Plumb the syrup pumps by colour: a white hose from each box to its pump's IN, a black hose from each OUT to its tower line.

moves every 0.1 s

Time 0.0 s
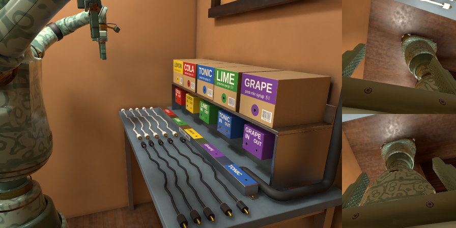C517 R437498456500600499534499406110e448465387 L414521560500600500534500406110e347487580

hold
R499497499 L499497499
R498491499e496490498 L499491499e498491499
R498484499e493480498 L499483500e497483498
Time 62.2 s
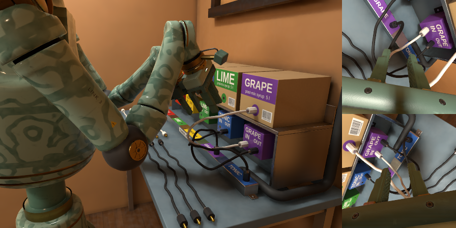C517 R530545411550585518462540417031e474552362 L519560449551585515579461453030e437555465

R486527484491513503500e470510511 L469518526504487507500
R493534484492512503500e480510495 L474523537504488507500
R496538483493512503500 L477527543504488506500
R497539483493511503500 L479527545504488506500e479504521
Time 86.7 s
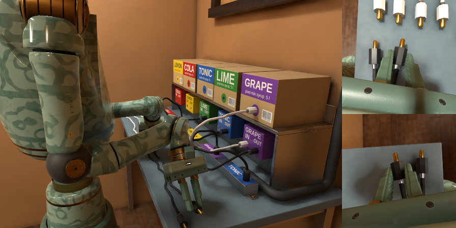C517 R515605385525585454411500454020e444563366 L477605502493585552599500514020e409563482

R506469521 L507468517
R508478525499500500500 L508477526501499501500
R509487521499501500500 L507487526501498501500
R507494514 L505493520501498500500
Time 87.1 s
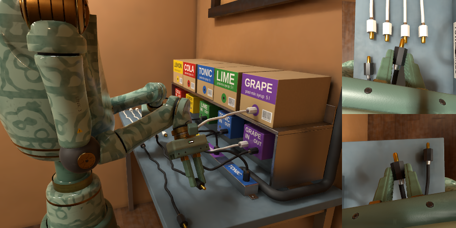C517 R518595394525585454412500452020e447563378 L480595511493585552599500513020e413563483

R503498506500501500500 L502497510
hold
hold
hold
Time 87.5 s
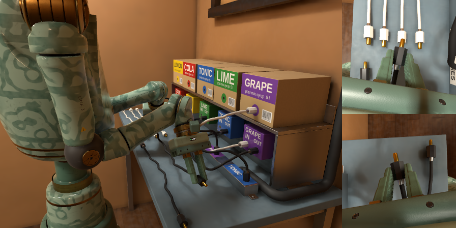C517 R519594395525585453412500453020e448563380 L481594513493585553599500514020e414563484

Le500500505
Le500500511
Le500500512
hold
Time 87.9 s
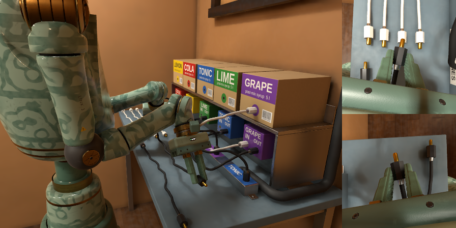C517 R519594395525585453412500453020e448563380 L481594513493585553599500514020e414563488

hold
L500499500
hold
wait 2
Re504501494
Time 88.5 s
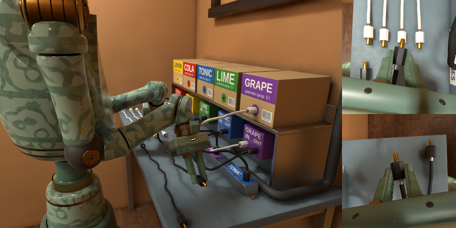C517 R519594395525585453412500453020e447563380 L481594513493585553599500514020e414563488

Re508501489
hold
hold
hold
hold
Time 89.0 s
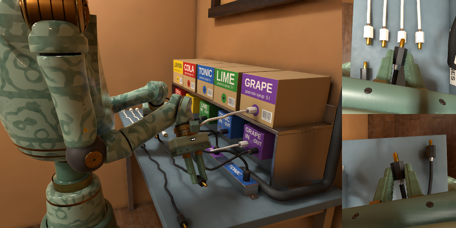C517 R519594395525585453412500453020e450563377 L481594513493585553599500514020e414563488

B500503500
B499509500
B499515500
B499520500
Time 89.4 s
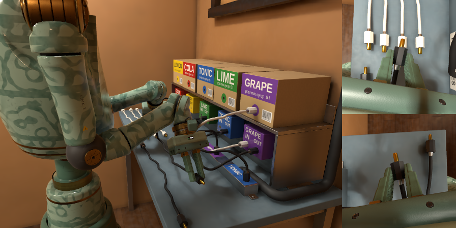C517 R517594399525585454412500453020e448563381 L479594517493585553599500514020e413563491

B499525500
B498530500
B498535500
B497540499
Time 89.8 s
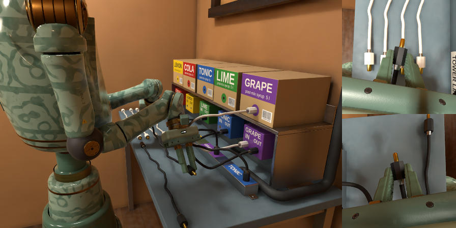C517 R513594412525585454412500453020e444563393 L474594530493585553599500514020e408563503

B497544499
B497547500
B497549500
B497551500
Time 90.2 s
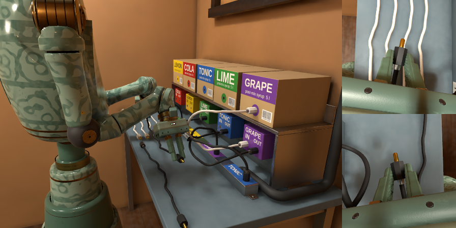C517 R505594432525585453412500453020e436563411 L466594550493585553599500514020e401563522

B497553500
B497555499
B496555499
B496556500
